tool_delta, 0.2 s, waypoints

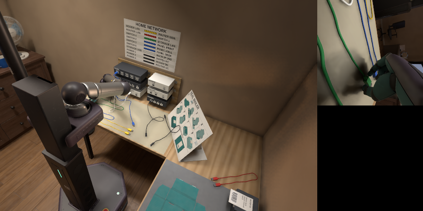R -462 983 1155, -58 81 5, -10 0 -100, 12, tips 15 28 124, 15 67 125, 7 44 74, -10 40 66, -22 39 60. Base. Camera 997, 6 64 76, 100 -9 0

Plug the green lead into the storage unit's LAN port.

R500500500500500500494t500504500i500495500m500500500l500500500
